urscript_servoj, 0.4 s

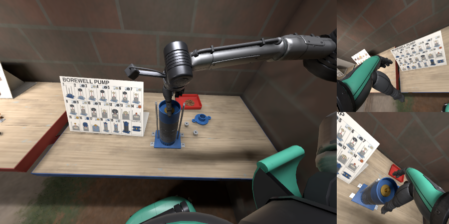R joints 122 53 -108 133 67 -90 100, 431 -156 1017, -1 -4 -100, 93 -36 1, 96, tips 15 -12 123, 24 105 125, 7 106 125, -10 40 66, -22 39 59. L joints 92 62 -39 120 79 -110 47, 426 247 1210, 0 0 -100, -100 0 0, 96, tips 15 12 123, 21 -106 124, 4 -106 125, -13 -107 122, -28 -104 102. Torso joints 253. Base. Head -20 40. Camera 129 -29 1306, 64 -26 -72, -34 -94 4
servoj([2.1352, 0.9184, -1.8778, 2.3181, 1.1651, -1.5719, 1.7385]) # right
rq_move(0) # right
set_thumb([0.015, -0.012, 0.123]) # right
set_index([0.024, 0.105, 0.125]) # right
set_middle([0.007, 0.106, 0.125]) # right
set_ring([-0.010, 0.040, 0.066]) # right
set_little([-0.022, 0.039, 0.059]) # right
servoj([1.6003, 1.0801, -0.6782, 2.0863, 1.3836, -1.9143, 0.8236]) # left
rq_move(0) # left
set_thumb([0.015, 0.012, 0.123]) # left
set_index([0.021, -0.106, 0.124]) # left
set_middle([0.004, -0.106, 0.125]) # left
set_ring([-0.013, -0.107, 0.122]) # left
set_little([-0.028, -0.104, 0.102]) # left
set_torso([0.253])
set_base([0.000, 0.000, 0.0000])
set_head([-0.3494, 0.6993])

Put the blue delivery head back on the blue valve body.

servoj([2.1883, 1.0390, -1.8243, 2.2980, 1.2253, -1.5740, 1.5519]) # right
rq_move(69) # right
set_thumb([0.015, 0.006, 0.125]) # right
set_index([0.024, 0.089, 0.125]) # right
set_middle([0.006, 0.087, 0.125]) # right
set_ring([-0.010, 0.040, 0.065]) # right
set_little([-0.022, 0.039, 0.060]) # right
servoj([1.6031, 1.0757, -0.6800, 2.0870, 1.3823, -1.9175, 0.8269]) # left
set_base([0.000, 0.000, 0.0002])
